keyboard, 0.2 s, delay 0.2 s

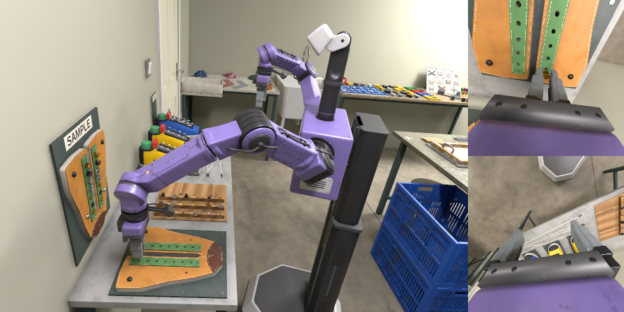R 154 389 1340, 0 100 0, -25 0 -97, 94. L -221 647 644, 0 100 0, 4 0 -100, 16. Base. Camera 707, 4 45 89, 100 -8 0

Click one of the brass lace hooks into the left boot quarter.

L> f1 x16
